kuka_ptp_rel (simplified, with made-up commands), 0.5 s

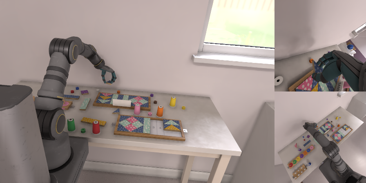R joints 3 36 3 76 -42 59 87, 595 -103 90, 1 0 -100, 37 -93 0, 25, tips 13 20 104, 20 58 105, 6 58 105. Torso joints 451. Base. Camera -431 -306 567, 89 2 -46, 6 -100 7

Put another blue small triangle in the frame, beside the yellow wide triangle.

PTP_REL {A1 5.05, A2 -8.78, A3 -5.70, A4 13.27, A5 1.49, A6 -1.26, A7 6.14}
GRIP(22.7)
